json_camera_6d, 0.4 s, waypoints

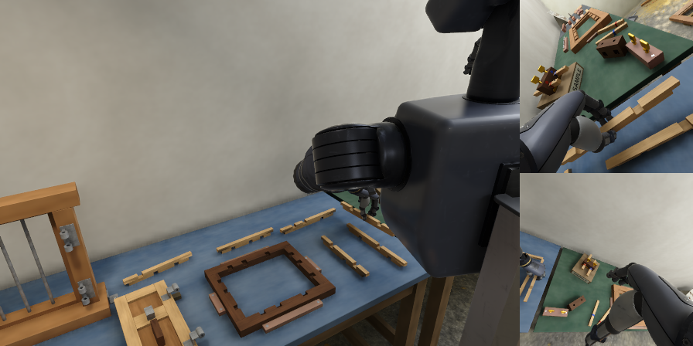R 624 -280 966, 4 91 41, -13 -41 90, 96, tips 15 -12 123, 21 106 124, 4 106 125, -13 107 122, -28 104 102. L 401 161 1287, 4 91 41, -88 23 -42, 11, tips 15 -33 125, 23 -60 125, 6 -59 126, -10 -41 61, -21 -41 55. Base. Camera 1653, -4 -91 -41
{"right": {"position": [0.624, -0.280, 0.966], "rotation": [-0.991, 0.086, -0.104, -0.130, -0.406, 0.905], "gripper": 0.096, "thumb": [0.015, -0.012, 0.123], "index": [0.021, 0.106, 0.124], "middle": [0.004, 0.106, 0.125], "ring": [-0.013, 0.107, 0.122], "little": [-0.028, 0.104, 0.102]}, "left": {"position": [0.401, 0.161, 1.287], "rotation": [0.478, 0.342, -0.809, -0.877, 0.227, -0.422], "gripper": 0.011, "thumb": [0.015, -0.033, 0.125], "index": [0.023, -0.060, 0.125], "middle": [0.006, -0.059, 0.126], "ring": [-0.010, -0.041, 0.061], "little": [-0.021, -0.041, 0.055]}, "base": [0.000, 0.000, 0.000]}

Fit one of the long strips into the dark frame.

{"right": {"position": [0.624, -0.280, 0.966], "rotation": [-0.991, 0.086, -0.104, -0.130, -0.407, 0.904], "gripper": 0.096, "thumb": [0.015, -0.012, 0.123], "index": [0.021, 0.106, 0.124], "middle": [0.004, 0.106, 0.125], "ring": [-0.013, 0.107, 0.122], "little": [-0.028, 0.104, 0.102]}, "left": {"position": [0.280, 0.192, 1.214], "rotation": [0.828, 0.213, -0.519, -0.560, 0.358, -0.747], "gripper": 0.000, "thumb": [0.016, -0.041, 0.123], "index": [0.023, -0.058, 0.125], "middle": [0.006, -0.055, 0.125], "ring": [-0.010, -0.040, 0.061], "little": [-0.021, -0.041, 0.055]}, "base": [0.000, 0.000, 0.001]}
